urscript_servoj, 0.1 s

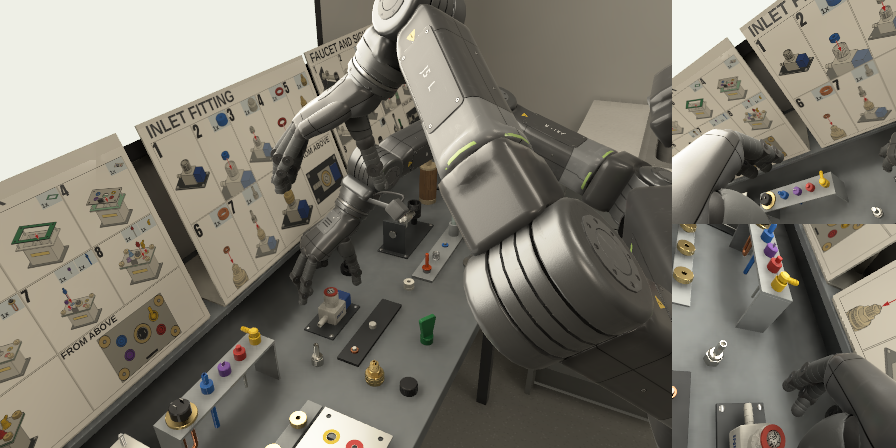R joints 115 35 -102 95 -89 53 -156, 558 -71 73, 0 0 -100, 77 63 0, 79, tips 18 -3 125, 21 101 125, 3 82 124, -10 40 66, -22 39 59. L joints 138 21 -85 76 93 -98 56, 500 66 350, 0 0 -100, -100 0 0, 96, tips 15 12 123, 21 -106 124, 4 -106 125, -13 -107 122, -28 -104 102. Torso joints 225. Base. Camera 340 647 638, 23 -83 -51, -97 -23 -6
servoj([2.0021, 0.6069, -1.7797, 1.6502, -1.5525, 0.9269, -2.7301]) # right
rq_move(44) # right
set_thumb([0.018, -0.003, 0.125]) # right
set_index([0.021, 0.101, 0.125]) # right
set_middle([0.003, 0.082, 0.124]) # right
set_ring([-0.010, 0.040, 0.066]) # right
set_little([-0.022, 0.039, 0.059]) # right
servoj([2.4103, 0.3586, -1.4803, 1.3313, 1.6232, -1.7088, 0.9816]) # left
rq_move(0) # left
set_thumb([0.015, 0.012, 0.123]) # left
set_index([0.021, -0.106, 0.124]) # left
set_middle([0.004, -0.106, 0.125]) # left
set_ring([-0.013, -0.107, 0.122]) # left
set_little([-0.028, -0.104, 0.102]) # left
set_torso([0.225])
set_base([0.000, 0.000, 0.0000])

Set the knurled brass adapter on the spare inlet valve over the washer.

rq_move(0) # right
set_thumb([0.015, -0.012, 0.123]) # right
set_index([0.023, 0.106, 0.124]) # right
set_middle([0.006, 0.104, 0.125]) # right
set_ring([-0.010, 0.040, 0.065]) # right
set_little([-0.021, 0.040, 0.059]) # right
set_base([0.000, 0.000, -0.0001])
